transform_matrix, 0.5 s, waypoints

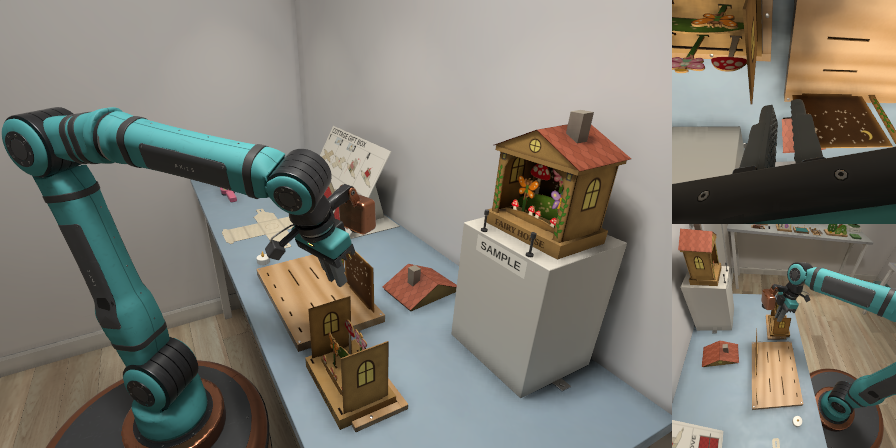R 396 -321 155, 31 6 -95, -19 98 0, 15. Camera 65 -889 587, 46 78 -44, 85 -52 -3
matrix: -0.932 -0.192 0.308 0.396 -0.181 0.981 0.063 -0.321 -0.314 0.003 -0.949 0.155; gripper: 0.015

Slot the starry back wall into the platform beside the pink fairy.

matrix: -0.631 -0.747 0.211 0.449 -0.705 0.665 0.246 -0.280 -0.324 0.006 -0.946 0.156
